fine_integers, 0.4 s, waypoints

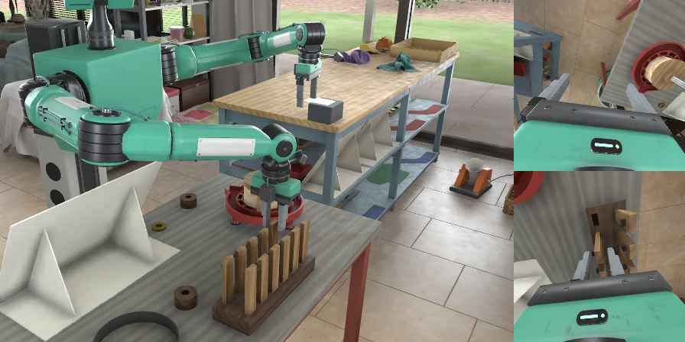R 690 -163 150, 0 0 -100, 99 -13 0, 32. L 559 377 304, 0 -1 -100, 0 -100 1, 110. Base. Camera 1111 -1149 768, -39 82 -41, 90 44 2
68956,-16348,14951,23615,20669,15,3200,55894,37735,30402,31320,2,40,11000,0,0,0

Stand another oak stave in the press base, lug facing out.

68966,-16363,15025,23679,20726,-26,0,55890,37732,30405,31319,2,49,11000,-3,5,-4
